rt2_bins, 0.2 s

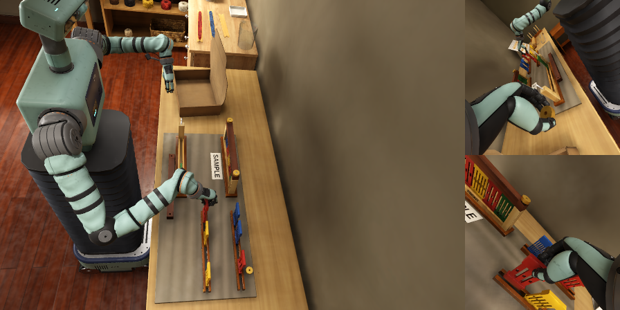R 464 -239 970, 0 1 -100, 100 0 0, 5, tips 12 31 105, 20 48 106, 5 49 105. L 298 351 1030, 0 0 -100, -35 94 0, 20, tips 13 -23 104, 20 -55 105, 5 -56 105. Base. Camera 353 -841 2058, 17 60 -78, 99 -9 14

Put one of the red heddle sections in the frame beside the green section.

0 122 152 132 128 128 128 255 128 128 128 128 128 128 128 128 128 128 128 128 128 128 128 239 128 128 128 128 128 128 128 128 128 128 128 128
